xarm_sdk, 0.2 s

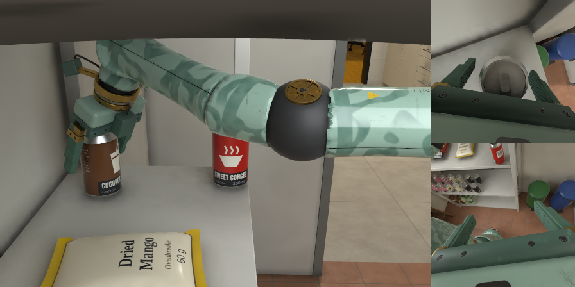R 372 -79 261, 33 67 -67, 89 -46 -3, 110. L 712 501 69, 43 11 -90, 22 -98 -2, 100. Camera 75 818 361, 68 -64 -37, -69 -73 0
right.set_servo_cartesian([371.9, -79.1, 261.4, -177.6, -48.2, 60.6])
right.set_gripper_position(850)
left.set_servo_cartesian([711.6, 500.8, 68.6, -179.0, -26.0, 12.0])
left.set_gripper_position(769)

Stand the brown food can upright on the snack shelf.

left.set_servo_cartesian([712.1, 500.9, 68.9, -179.5, -26.3, 12.2])
left.set_gripper_position(460)
